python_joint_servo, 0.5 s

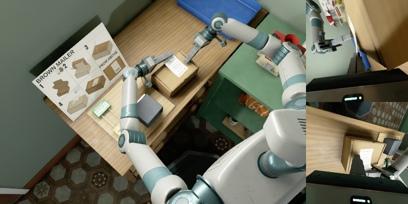R joints 41 48 -41 95 88 -80 21, 608 -252 944, 3 55 -83, -18 82 54, 0. L joints 46 2 -49 54 113 -54 -11, 688 -200 953, 1 -98 -18, 25 17 -95, 1. Torso joints 814. Base. Camera 187 300 2069, 28 -22 -93, -60 -80 1
right.servo_j([0.720, 0.845, -0.716, 1.663, 1.539, -1.398, 0.361])
right.gripper.move(0.000)
left.servo_j([0.807, 0.038, -0.857, 0.934, 1.979, -0.939, -0.189])
left.gripper.move(0.001)
torso.move(0.814)
base.move(0.000, 0.000, 0.000)

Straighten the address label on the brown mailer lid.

right.servo_j([0.718, 0.843, -0.719, 1.661, 1.535, -1.397, 0.360])
left.servo_j([0.810, 0.048, -0.869, 0.965, 1.956, -0.922, -0.179])
left.gripper.move(0.000)
